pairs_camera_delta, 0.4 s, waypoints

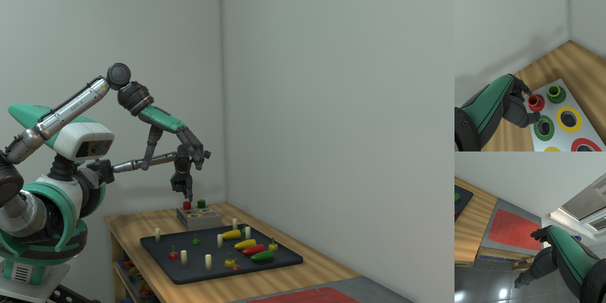R -123 28 1209, 3 99 13, 100 -4 3, 96, tips 15 -12 123, 21 106 124, 4 106 125, -13 107 122, -28 104 102. L -160 186 2232, 17 97 18, 37 11 -92, 26, tips 15 -18 124, 15 -76 125, 6 -44 74, -10 -40 66, -22 -39 59. Base. Camera 579, -3 -99 -13

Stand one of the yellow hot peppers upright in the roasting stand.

R: position x=+1 y=+1 z=-1 | L: position x=+92 y=+13 z=-140 rotation rx=-1.2 ry=-0.6 rz=+4.0 grip=+1 thumb thumb_x=+0 thumb_y=+1 thumb_z=+0 index index_x=+0 index_y=+0 index_z=+0 middle middle_x=+0 middle_y=+0 middle_z=+0 ring ring_x=+0 ring_y=+0 ring_z=-1 little little_x=+0 little_y=+0 little_z=+0 | base forward=+0 left=+0 turn_left=+0.0
